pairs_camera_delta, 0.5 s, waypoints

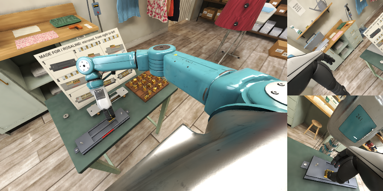R -155 81 512, 3 66 75, 37 69 -62, 25, tips 15 27 124, 24 67 126, 7 67 125. L -551 15 115, 0 62 79, 61 62 -49, 96, tips 15 12 123, 21 -106 124, 4 -106 125. Base. Head -38 52. Camera 520, 0 -62 -79

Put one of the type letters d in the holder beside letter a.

R: position x=+90 y=-53 z=+41 rotation rx=+1.6 ry=+22.6 rz=+29.3 grip=+2 thumb thumb_x=+0 thumb_y=-1 thumb_z=+0 index index_x=+0 index_y=+0 index_z=+0 middle middle_x=+0 middle_y=+1 middle_z=+0 | L: position x=+1 y=-1 z=+0 rotation rx=-0.1 ry=-0.1 rz=+0.0 | base forward=+0 left=+0 turn_left=+0.0 | head pan=+0.1 tilt=+0.0
